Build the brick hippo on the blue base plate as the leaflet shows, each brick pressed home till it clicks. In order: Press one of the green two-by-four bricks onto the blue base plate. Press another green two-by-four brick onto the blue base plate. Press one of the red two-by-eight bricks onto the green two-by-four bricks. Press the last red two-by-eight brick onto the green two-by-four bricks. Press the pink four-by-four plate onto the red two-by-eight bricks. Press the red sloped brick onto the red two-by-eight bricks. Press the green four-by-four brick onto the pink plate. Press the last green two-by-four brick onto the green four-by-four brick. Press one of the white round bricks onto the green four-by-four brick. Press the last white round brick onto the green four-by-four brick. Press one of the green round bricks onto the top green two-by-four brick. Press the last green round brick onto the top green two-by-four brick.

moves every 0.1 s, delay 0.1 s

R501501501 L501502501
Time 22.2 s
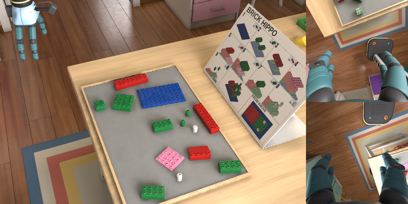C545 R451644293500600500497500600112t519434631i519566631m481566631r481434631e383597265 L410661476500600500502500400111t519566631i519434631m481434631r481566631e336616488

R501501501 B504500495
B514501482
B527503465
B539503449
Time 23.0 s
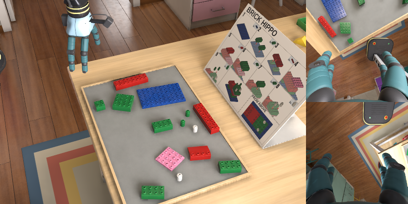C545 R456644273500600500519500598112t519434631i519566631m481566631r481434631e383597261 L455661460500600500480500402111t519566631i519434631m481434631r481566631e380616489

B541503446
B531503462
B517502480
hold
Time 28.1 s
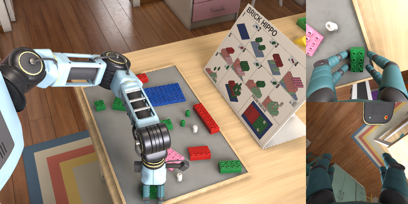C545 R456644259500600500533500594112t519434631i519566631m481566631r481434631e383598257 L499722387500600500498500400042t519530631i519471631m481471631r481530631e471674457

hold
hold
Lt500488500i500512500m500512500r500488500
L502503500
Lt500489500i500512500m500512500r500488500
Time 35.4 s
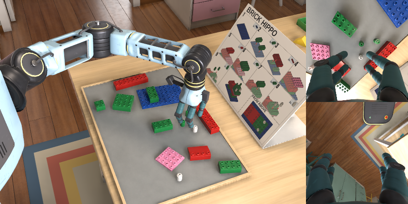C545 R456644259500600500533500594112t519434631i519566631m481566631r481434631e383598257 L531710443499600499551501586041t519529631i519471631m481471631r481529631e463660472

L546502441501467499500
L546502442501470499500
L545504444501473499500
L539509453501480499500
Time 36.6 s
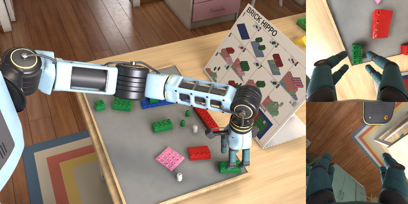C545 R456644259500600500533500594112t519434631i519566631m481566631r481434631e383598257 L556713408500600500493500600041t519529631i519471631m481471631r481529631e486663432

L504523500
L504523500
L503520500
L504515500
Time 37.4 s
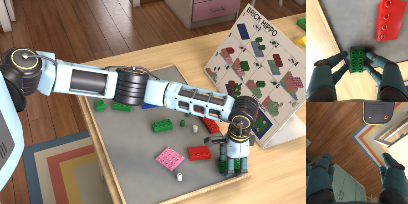C545 R456644259500600500533500594112t519434631i519566631m481566631r481434631e383598257 L557723408500600500493500600041t519529631i519471631m481471631r481529631e486666430

hold
hold
L503502500
L503503500
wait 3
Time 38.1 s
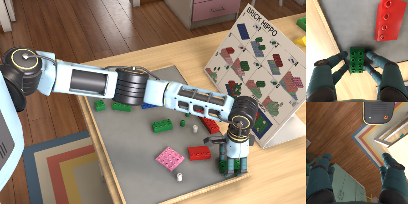C545 R456644259500600500533500594112t519434631i519566631m481566631r481434631e383598257 L556723409500600500493500600041t519529631i519471631m481471631r481529631e486666431

Lt500494500i500506500m500506500r500494500
L503503500t500488500i500512500m500512500r500488500
Lt500488500i500512500m500512500r500488500
L503501501t500496499i500507499m500507499r500493499
L500485507500502501500t500486494i500524490m500523490r500478491
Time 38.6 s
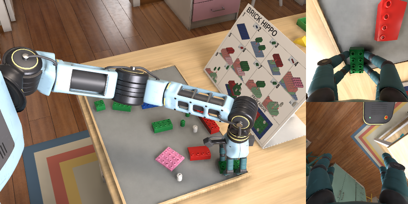C545 R456644259500600500533500594112t519434631i519566631m481566631r481434631e383598257 L556723409500600500493500600027t519521632i519477632m481478632r481522631e486666431

L495469516500505501500t500475487i500539478m500538478r500463479
L486468534500513500500t500471484i500543471m500543471r500458472
L477479552499521500500i500543472r500458472
L471493565499529501500i500543471
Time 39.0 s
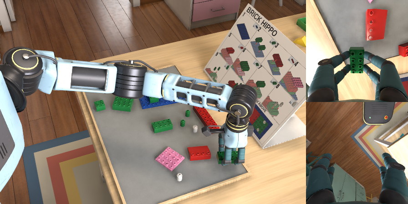C545 R456644259500600500533500594112t519434631i519566631m481566631r481434631e383598257 L554715414501600500499500600024t519520630i519479631m481479631r481520631e484665439

L469500569499534502500
L469503569500538502500
L469503568500540501500
L469503569500541501500
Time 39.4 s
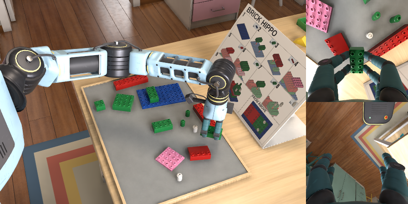C545 R456644259500600500533500594112t519434631i519566631m481566631r481434631e383598257 L542713440500600499542501591024t519520630i519479631m481479631r481520631e470663465

L469503569500541501500
L469503569500540501500
L470503568500538501500
L470503568500535501500
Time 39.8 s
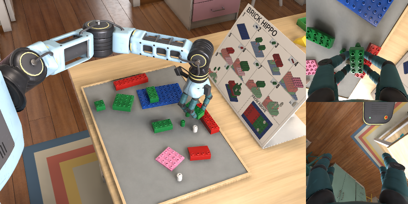C545 R456644259500600500533500594112t519434631i519566631m481566631r481434631e383598257 L532714461500600499577501564024t519520630i519479631m481479631r481520631e460656476

L471505566500531501500
L476510556501523500500
L482514543501516500500
L490512525
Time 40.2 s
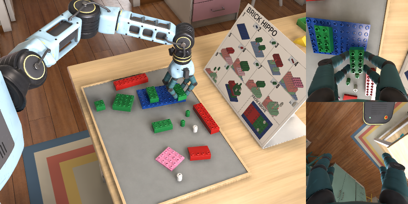C545 R456644259500600500533500594112t519434631i519566631m481566631r481434631e383598257 L521716484499600499595501531024t519520630i519479631m481479631r481520631e450644482

hold
hold
hold
hold
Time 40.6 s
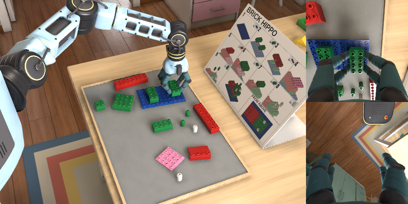C545 R456644259500600500533500594112t519434631i519566631m481566631r481434631e383598257 L518719491499600500597501524024t519520630i519479631m481479631r481520631e449642483

Lt500473487m500543471
L503501499
hold
L504501498
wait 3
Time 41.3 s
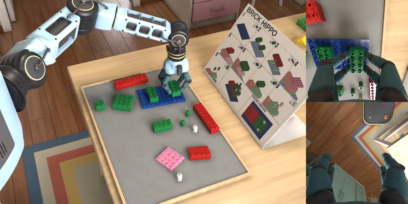C545 R456644259500600500533500594112t519434631i519566631m481566631r481434631e383598257 L519719490499600500597501524024t519520630i519479631m481479631r481520631e449642483

L502502500499501500500
L502504500
L502505500499501500500
L502506500
L502506500
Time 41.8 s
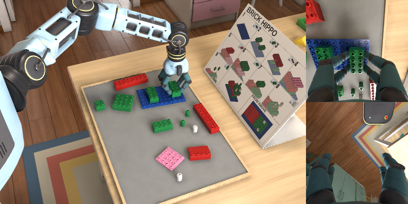C545 R456644259500600500533500594112t519434631i519566631m481566631r481434631e383598257 L518720490499600499597502523024t519520630i519479631m481479631r481520631e449643482

L502505500
hold
hold
L503507500
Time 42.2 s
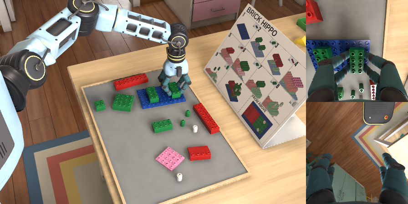C545 R456644259500600500533500594112t519434631i519566631m481566631r481434631e383598257 L518721491499600498597501523024t519520630i519479631m481479631r481520631e450643482

L502511500
L502514500
L502517500
L503517500
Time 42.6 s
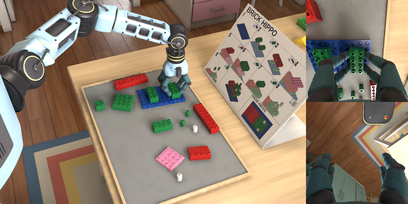C545 R456644259500600500533500594112t519434631i519566631m481566631r481434631e383598257 L518722491499600499597501523024t519520630i519479631m481480631r481520630e450644482

L503515500t500472486m500542472
L503509500
L503503500
L503502500
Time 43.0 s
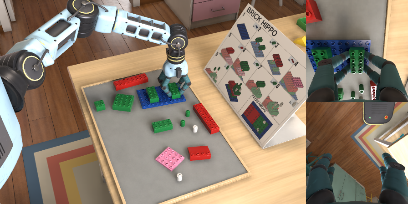C545 R456644259500600500533500594112t519434631i519566631m481566631r481434631e384598257 L518722491499600499597501523024t519520630i519479630m481480631r481520630e450644482

hold
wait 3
Lt500478490i500534481m500534481r500466482
L503501500t500492498i500513496m500513496r500488496
L503498500t500501500i500499500m500499500r500501500
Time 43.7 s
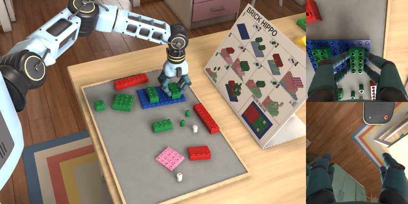C545 R456644259500600500533500594112t519434631i519566631m481566631r481434631e383598257 L518722491499600499597501523024t519520630i519479630m481479631r481520630e450643482

L502496499t500503500i500497500m500497500r500503500
L502496499t500504500i500497500m500497500r500503500
Lr500502500
hold
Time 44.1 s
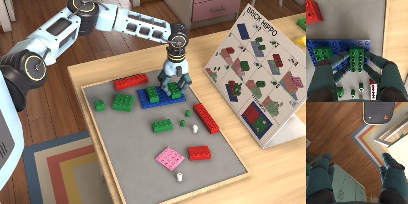C545 R456644259500600500533500594112t519434631i519566631m481566631r481434631e383598257 L518721491499600499597501523032t519524630i519475631m481476631r481524631e449643482

Li500499500m500498500r500502500
Lt500501501i500498500m500498500r500502500
Lt500496501i500505500m500505500r500496500
Lt500491501i500505500m500505500r500493500
L502502500t500496500m500505500r500496500
Lt500500499i500501500m500502500r500499500
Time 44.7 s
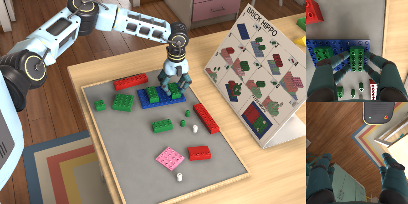C545 R456644259500600500533500594112t519434631i519566631m481566631r481434631e383598257 L518720491499600498597502523029t519522631i519477631m481477631r481523631e449643482

L502503500t500489496i500520493m500521493r500483494
Lt500477490i500536482m500536482r500466483
L503504499t500469484i500545471m500545471r500456472
L503507499m500543471
L503510499t500471485i500543472m500543471
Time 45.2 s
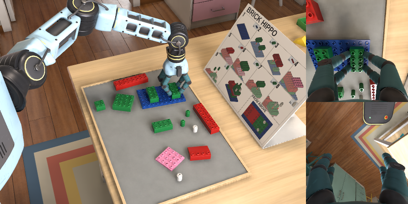C545 R456644259500600500533500594112t519434631i519566631m481566631r481434631e383598257 L518721491499600499597501523024t519520630i519479631m481479631r481520630e449643482

L503514499r500458473
L503518500
L503518500
L503517500500500500500
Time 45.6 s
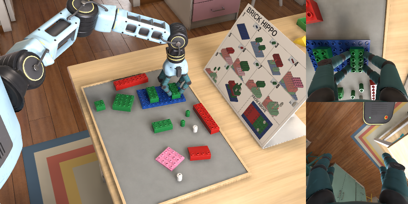C545 R455644259501600500533500594112t519434631i519566631m481566631r481434631e384598257 L518721491500600499597501523024t519520630i519479630m481480630r481520630e450644482

L503517500500501501500
L503516500499501502500
L503510499
L503504499500500501500
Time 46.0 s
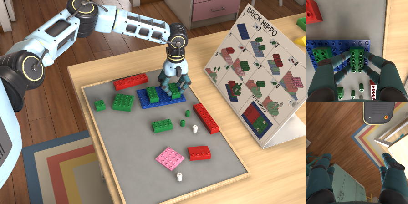C545 R456644259501600500533500594112t519434631i519566631m481566631r481434631e384598257 L518721491499600498597501523024t519520630i519479630m481480630r481520630e450644482

L503503499
L503503499
hold
hold
L503502499t500484494i500524490m500524490r500476490
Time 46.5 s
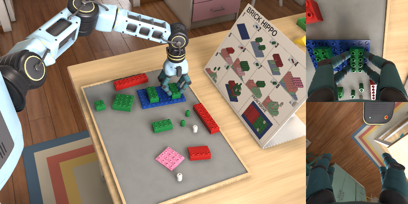C545 R456644259500600500533500594112t519434631i519566631m481566631r481434631e384598257 L518721491499600498597502523025t519520630i519479630m481479630r481521630e450643482

Lt500499500i500499500m500500499r500499500
L502501500t500502500i500498500m500498500r500502500
L503499498t500504500i500497500m500497500r500504500
L510488490t500506500i500495500m500495500r500506500
L520476480501498500500t500507500i500494500m500494500r500507500
L533474464501495500500t500505500i500496500r500505500
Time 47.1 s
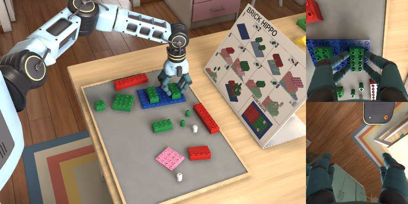C545 R456644259500600500533500594112t519434631i519566631m481566631r481434631e383598257 L519720490499600498597502523033t519524630i519475631m481476631r481525631e450643482

L543481452501493500500t500502501
L549489444500491499500
L550494443501491499500
L543502451501492499500
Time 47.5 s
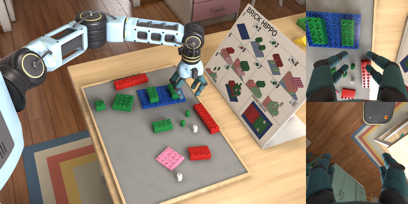C545 R456644259500600500533500594112t519434631i519566631m481566631r481434631e383598257 L531712475499600499595501530041t519529631i519471631m481471631r481529631e458654477

L534508461
L521509477501497499500
L511506489m500500501
hold
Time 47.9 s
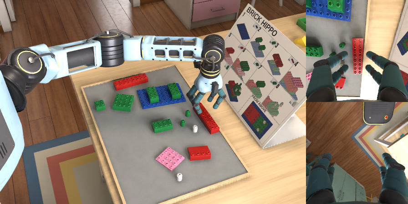C545 R456644259500600500533500594112t519434631i519566631m481566631r481434631e383598257 L543712461499600500593501537041t519529631i519471631m481471631r481529631e469662466

hold
L503502500
L503503500
L502510500
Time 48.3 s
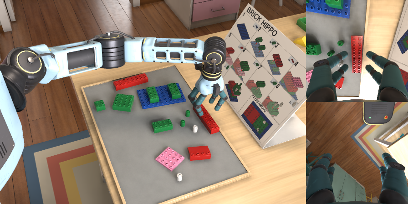C545 R456644259500600500533500594112t519434631i519566631m481566631r481434631e383598257 L543713460500600500593500537041t519529631i519471631m481471631r481529631e470662465

L502517500
L501522500
L502522500
L502519500
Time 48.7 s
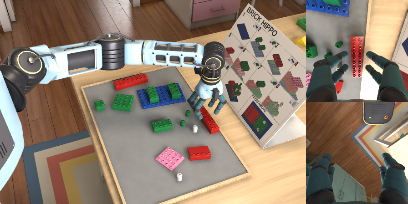C545 R456644259500600500533500594112t519434631i519566631m481566631r481434631e383598257 L543718460500600500593500537041t519529631i519471631m481471631r481529631e469663465

L502515500
hold
hold
L503502500
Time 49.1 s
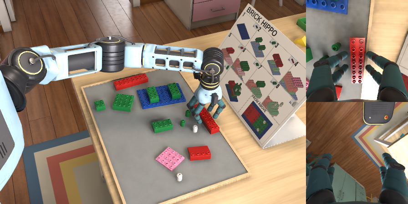C545 R456644259500600500533500594112t519434631i519566631m481566631r481434631e383598257 L543722460500600500593500537041t519529631i519471631m481471631r481529631e469665464

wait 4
L502502500
L502502501
hold
hold
hold
Lt500494500i500505501m500507500r500495501
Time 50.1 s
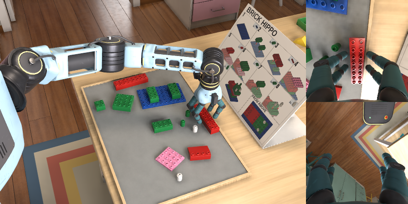C545 R456644259500600500533500594112t519434631i519566631m481566631r481434631e383598257 L543723460500600500593500537041t519529631i519471631m481471631r481529631e469665464

L503503500t500488500i500511501m500513500r500489501
Li500511500r500489500
L501501501500499500500t500495500i500506500m500506500r500495500
L494488505500494500500t500494498i500510497m500510497r500491498
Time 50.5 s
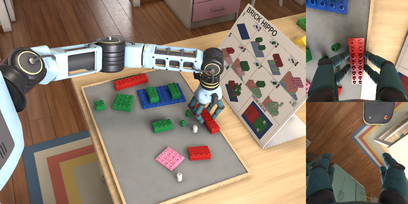C545 R456644259500600500533500594112t519434631i519566631m481566631r481434631e383598257 L543723460500600500593500537027t519521632i519477632m481478632r481523632e469665464

L486476511500487500500t500482492i500528488m500528487r500473488
L476473519499474501500t500472485i500542475m500541474r500460476
L469480523499462501500t500471485i500543473m500543472r500458474
L467488525499455501500t500471484i500545470m500544470r500457472
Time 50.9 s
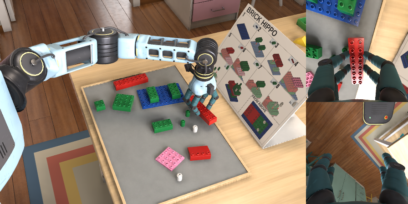C545 R456644259500600500533500594112t519434631i519566631m481566631r481434631e383598257 L537715465500600500583500555024t519519630i519478631m481480631r481521631e465661470

L468492524499452501500t500470484m500545469
L469494523499452501500i500546469r500457471
L468495523499452501500
L466495524499452501500e470437511
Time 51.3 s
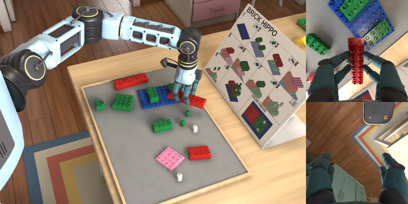C545 R456644259500600500533500594112t519434631i519566631m481566631r481434631e383598257 L525713474501600500540500592024t519519630i519478631m481480631r481520631e453649480

L465497525499452501500e470442506
L467503524499459501500
L472508521499468501500
L483509514499481501500
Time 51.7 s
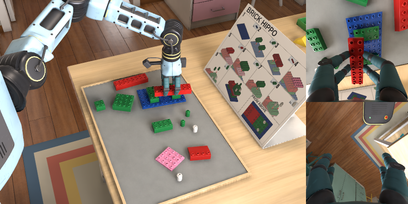C545 R456644259500600500533500594112t519434631i519566631m481566631r481434631e383598257 L513712482501600499488501599024t519519630i519478631m481480631r481520631e445632483

hold
hold
hold
hold
hold
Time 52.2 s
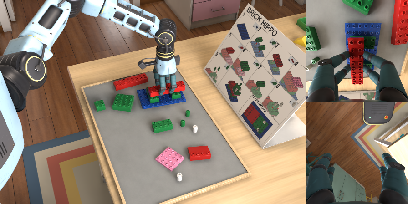C545 R456644259500600500533500594112t519434631i519566631m481566631r481434631e384598257 L509714485500600498476502597024t519519630i519478631m481480631r481520631e442628483

hold
L502502499500502500500
L502504498500504500500
L502505498
L502506499
L502506499
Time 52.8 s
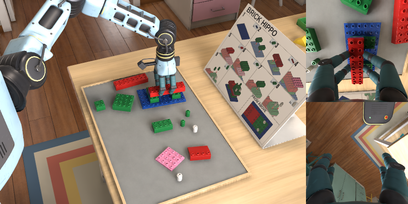C545 R456644259500600500533500594112t519434631i519566631m481566631r481434631e383598257 L509715485500600498479502598024t519519630i519478631m481480631r481520631e443629483

L502505499
hold
L502503499
hold
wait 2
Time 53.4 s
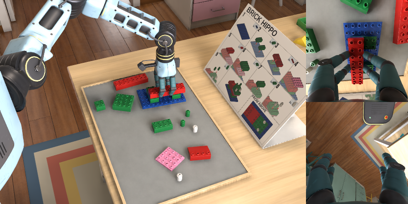C545 R456644259500600500533500594112t519434631i519566631m481566631r481434631e384598257 L509716484500600498479502598024t519519630i519478631m481480631r481520631e443629483

L502506500
L502510500
L502514500
L502517500t500471485m500545468r500457472
L502517500
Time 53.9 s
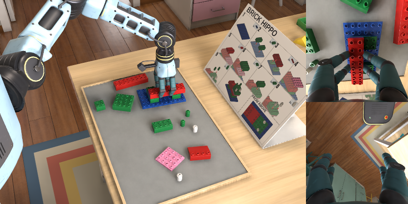C545 R456644259500600500533500594112t519434631i519566631m481566631r481434631e384598257 L509717484501600498479502598024t519519630i519478631m481480631r481520631e443630483

L502513500
L502508500
L502502500
L502501500
